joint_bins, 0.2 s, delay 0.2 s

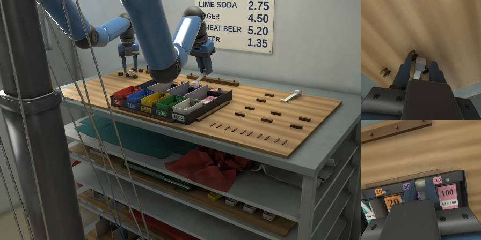R joints -18 20 95 -6 -99 18, 589 -74 116, 31 -1 -95, -3 -100 0, 19. L joints 16 35 63 0 -97 -151, 614 372 53, 0 0 -100, -71 70 0, 40. Torso joints 748. Base. Camera -600 -883 514, 72 58 -39, 61 -79 -5

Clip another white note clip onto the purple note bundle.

126 126 124 127 134 131 1 128 128 128 128 128 128 108 128 128 128 128
